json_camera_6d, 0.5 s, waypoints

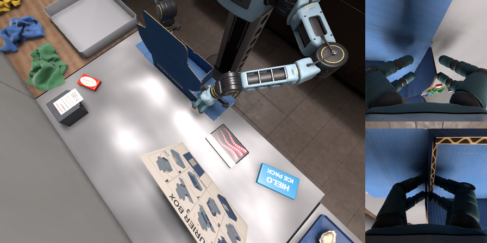R -93 -366 885, -12 42 90, 68 69 -23, 0, tips 18 -2 128, 19 13 120, -19 7 121, -19 -7 120. L 70 -94 784, -46 18 87, -44 80 -40, 41, tips 19 28 113, 19 -29 113, -19 -29 113, -19 28 112. Base. Camera 1577, -2 -31 -95
{"right": {"position": [-0.093, -0.366, 0.885], "rotation": [0.721, -0.583, 0.374, 0.682, 0.693, -0.234], "gripper": 0.000, "thumb": [0.018, -0.002, 0.128], "index": [0.019, 0.013, 0.120], "middle": [-0.019, 0.007, 0.121], "ring": [-0.019, -0.007, 0.120]}, "left": {"position": [0.070, -0.094, 0.784], "rotation": [0.772, 0.567, 0.289, -0.443, 0.805, -0.395], "gripper": 0.041, "thumb": [0.019, 0.028, 0.113], "index": [0.019, -0.029, 0.113], "middle": [-0.019, -0.029, 0.113], "ring": [-0.019, 0.028, 0.112]}, "base": [0.000, 0.000, 0.000]}

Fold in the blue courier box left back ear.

{"right": {"position": [-0.093, -0.364, 0.888], "rotation": [0.721, -0.584, 0.373, 0.682, 0.693, -0.234], "gripper": 0.000, "thumb": [0.019, 0.005, 0.124], "index": [0.019, 0.006, 0.118], "middle": [-0.019, -0.001, 0.117], "ring": [-0.019, 0.001, 0.117]}, "left": {"position": [0.062, -0.124, 0.780], "rotation": [0.884, 0.145, 0.445, -0.069, 0.981, -0.183], "gripper": 0.041, "thumb": [0.019, 0.028, 0.113], "index": [0.019, -0.028, 0.113], "middle": [-0.019, -0.029, 0.113], "ring": [-0.019, 0.029, 0.113]}, "base": [0.000, 0.000, 0.000]}
